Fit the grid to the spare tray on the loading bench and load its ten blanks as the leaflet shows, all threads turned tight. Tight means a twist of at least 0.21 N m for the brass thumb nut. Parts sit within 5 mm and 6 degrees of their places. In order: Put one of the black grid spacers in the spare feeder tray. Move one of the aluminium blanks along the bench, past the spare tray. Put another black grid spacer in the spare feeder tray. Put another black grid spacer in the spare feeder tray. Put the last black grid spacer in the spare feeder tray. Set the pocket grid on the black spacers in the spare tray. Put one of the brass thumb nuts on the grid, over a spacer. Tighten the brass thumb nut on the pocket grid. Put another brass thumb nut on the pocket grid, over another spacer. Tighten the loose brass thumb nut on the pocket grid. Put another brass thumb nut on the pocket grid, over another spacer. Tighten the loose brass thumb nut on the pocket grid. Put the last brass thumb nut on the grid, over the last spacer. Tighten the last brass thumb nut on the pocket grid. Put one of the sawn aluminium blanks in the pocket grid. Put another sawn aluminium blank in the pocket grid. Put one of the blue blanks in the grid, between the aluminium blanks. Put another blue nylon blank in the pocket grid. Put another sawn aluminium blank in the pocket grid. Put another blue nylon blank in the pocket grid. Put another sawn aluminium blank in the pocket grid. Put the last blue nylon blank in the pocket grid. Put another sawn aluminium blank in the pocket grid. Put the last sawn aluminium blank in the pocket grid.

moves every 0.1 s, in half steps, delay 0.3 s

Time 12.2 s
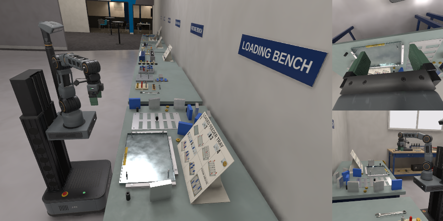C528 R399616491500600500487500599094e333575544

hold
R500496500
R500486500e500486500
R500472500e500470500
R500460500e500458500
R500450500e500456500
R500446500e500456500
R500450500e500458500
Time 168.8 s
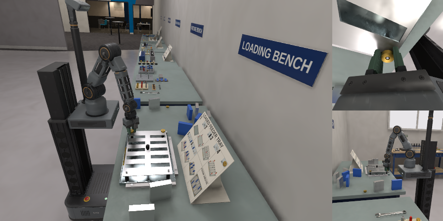C528 R445681508500600500415500448027e418552521

R499500498500620500500
R499500498500620500500
R499500498500622500500
R499498498500622500500
R499498498500620500500
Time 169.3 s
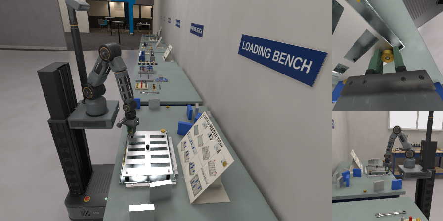C528 R445681508500600500415500553027e418552521

R499498498500620500500
R498498501500622500500
R498498501500622500500
R498498501500620500500
R498498501500620500500
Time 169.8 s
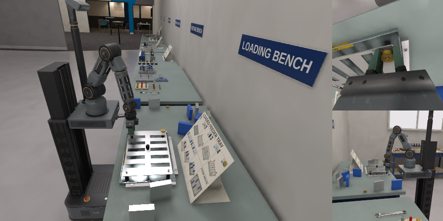C528 R445682508500600500510500600027e418552521

R498498501500620500500
R498498501500622500500
R500498500500622500500
R500498500500620500500
R500498500500620500500
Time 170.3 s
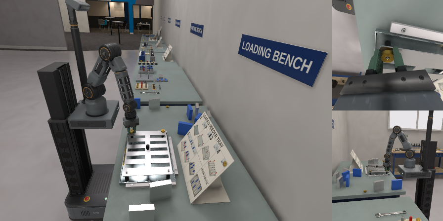C528 R445682508500600500597500525027e418552521

R500498500500620500500
R500498500500620500500
R500498500500614500500
R500498500500572500500
R500498500500528500500
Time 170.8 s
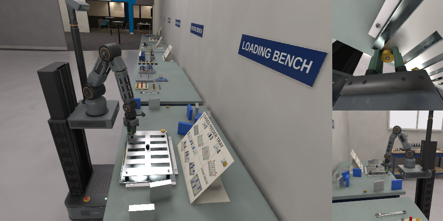C528 R445682508500600500573500432027e418552521

hold
hold
hold
hold
R500496500
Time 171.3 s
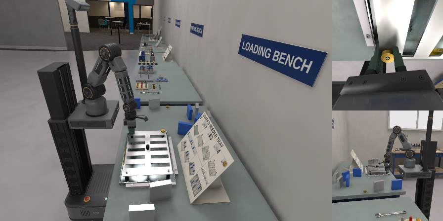C528 R445682508500600500527500404027e418552521

hold
hold
R500496500500548500500
R500496500500588500500
R500496500500568500500
R500496500500526500500
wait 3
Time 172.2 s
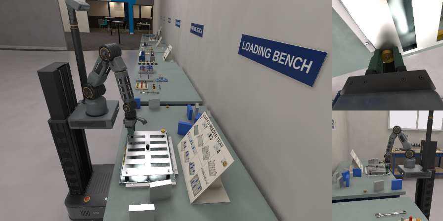C528 R445682508500600500485500401027e418552521

hold
R500494500
hold
hold
R500494500500500500516
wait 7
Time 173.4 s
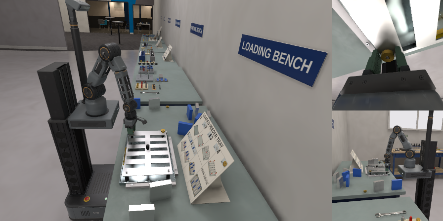C528 R445681508500600500484500401040e417552521

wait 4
R500502500
hold
hold
hold
R499500498500456500500
R499500498500412500500
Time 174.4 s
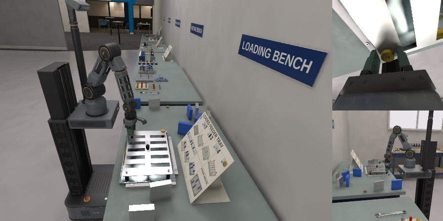C528 R445681508500600500484500401043e417552521

R500500500500394500500
R500500500500394500500
R500500500500394500500
R500500500500394500500
R500500500502394499500
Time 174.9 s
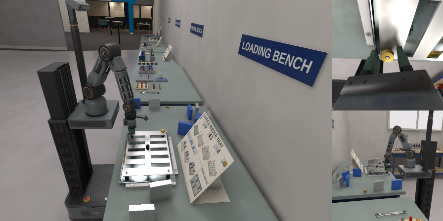C528 R445681508500600500543500410043e417552521

R500500500502400499460
R500500500500436500460
R500500500500476500460
hold
R500500500500500500463
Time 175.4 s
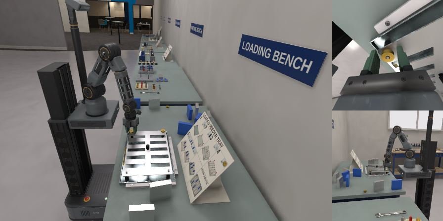C528 R445681508500600500599500483043e417552521

hold
hold
hold
R498500501500540500500
R500500500500578500500
R500500500500594500500
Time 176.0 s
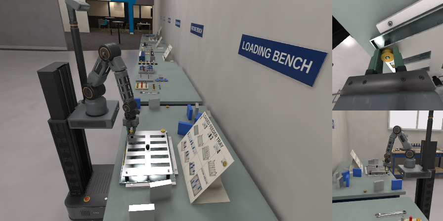C528 R445681508500600500599500485027e417552521

R500500500500596500500
R500500500500596500500
R500500500500590500500
R500500500500556500500
R500500500500520500500
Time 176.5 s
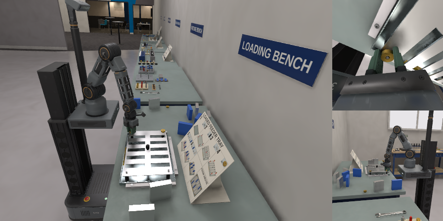C528 R445681508501600500571500430027e417552521

hold
hold
R500500500500548500500
R500500500501590502500
R500500500501570502500
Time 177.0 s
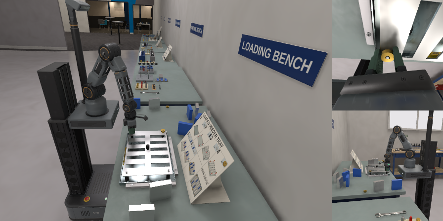C528 R445681508501600500536500407027e417552521

R500500500500526500500
R500500500500504500500
hold
R500500500500500500516
hold
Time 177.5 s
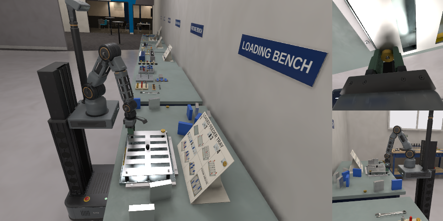C528 R445681508501600500493500400027e417552521

hold
hold
hold
hold
hold
hold
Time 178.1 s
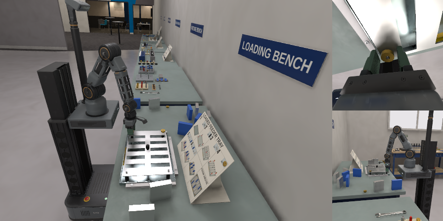C528 R445681508501600500493500400043e417552521

R499500498500456500500
R499500498500414500500
R500500500500396500500
R500500500500394500500
R500500500500394500500
R500500500500392500500
R500498500500392500500
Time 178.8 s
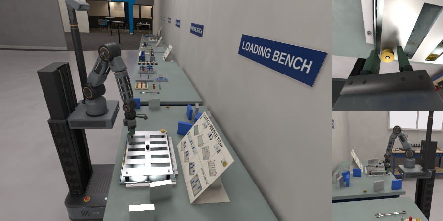C528 R445681508501600500550500413043e417552521

R500498500500400500460
R500500500500438500460
R500500500500478500460
hold
R500500500500500500466
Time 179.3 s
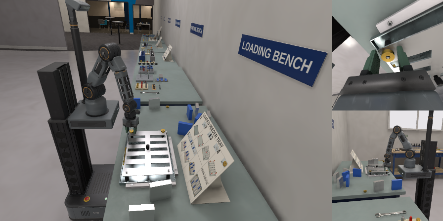C528 R444681508501600500599500489043e417552521

hold
hold
hold
R500500500500538500500
R500500500500578500500
R500500500500594500500
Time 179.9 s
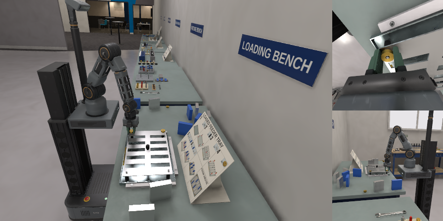C528 R445681508501600500600499493027e417552521

R500500500500596500500
R500500500500596500500
R500500500500588500500
R500500500500556500500
R500500500500522500500
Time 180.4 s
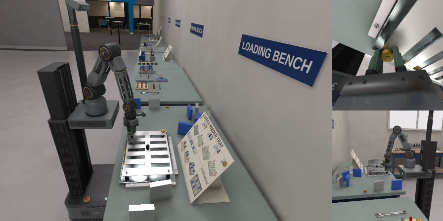C528 R445681508501600500571499430027e417552521

hold
hold
R500500500500548500500
R500500500500588500500
R500500500500568500500
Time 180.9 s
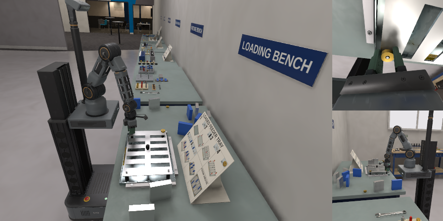C528 R445681508501600500543499410027e417552521

hold
hold
hold
R500500500500500500516
hold
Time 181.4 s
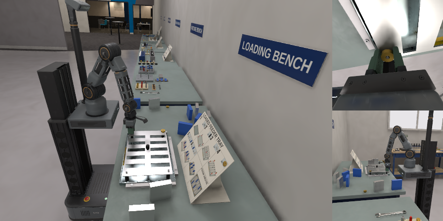C528 R445681508500600500502500400027e417552521

hold
hold
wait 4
R502500499500458500500
R502500499500414500500
R500500500500394500500
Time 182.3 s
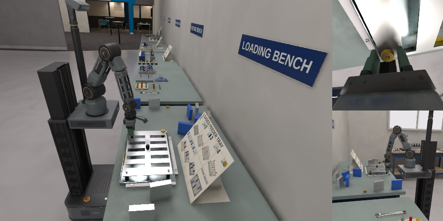C528 R445681508500600500502500400043e417552521

R500500500500394500500
R500498500500394500500
R500498500500394500500
R500500500501394502500
R500500500501400502460
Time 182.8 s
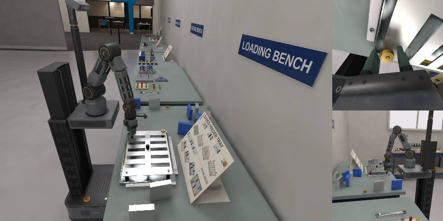C528 R445681508501600500565499424043e417552521

R500500500500436500460
R500500500500476500460
hold
R502500499500500500460
R500500500500500500467
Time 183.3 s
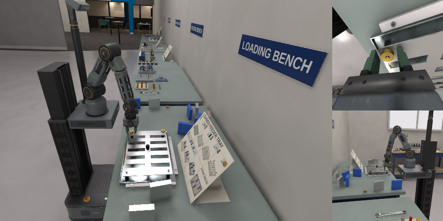C528 R445681508500600500600500500043e417552521

hold
hold
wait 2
R500500500500538500500
R500500500500578500500
R500500500500596500500
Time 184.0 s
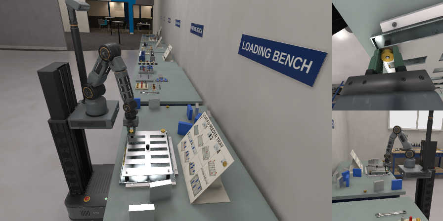C528 R445681508500600500600500502027e417552521

R500500500500596500500
R500500500500598500500
R500500500500592500500
R500500500500558500500
R499500498500522500500
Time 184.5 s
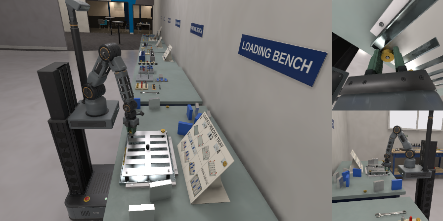C528 R445681508500600500583500445029e418552521

hold
hold
R502500499500500500515
hold
hold
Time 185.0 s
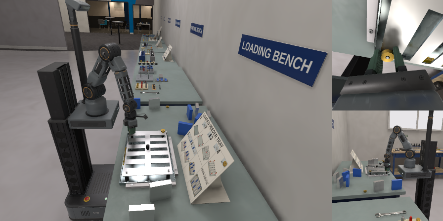C528 R445681508500600500551500414028e417552521

R500500500
hold
hold
R500488500500498500500
R503468501501496497500
R512446508505484491511
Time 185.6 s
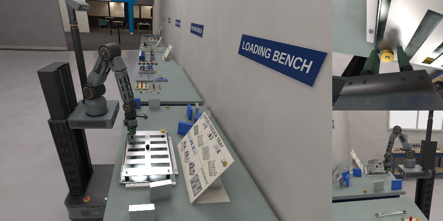C528 R445681508500600500551500414043e417552521

R526432520511464485500
R535428527516450482500
R538428530520446481500
R535440527521452483500
R526456520517464489500
